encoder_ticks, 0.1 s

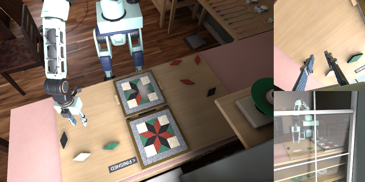R joints 32 58 13 76 -14 40 -2, 615 -259 77, 14 -4 -99, 24 97 0, 44. Torso joints 385. Base. Camera 960 16 870, -51 5 -86, 16 99 -4
2413,2706,2191,2909,1888,2501,2024,44,385,0,0,2048

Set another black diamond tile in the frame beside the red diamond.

2431,2769,2190,2775,1901,2553,2008,44,385,0,0,2048
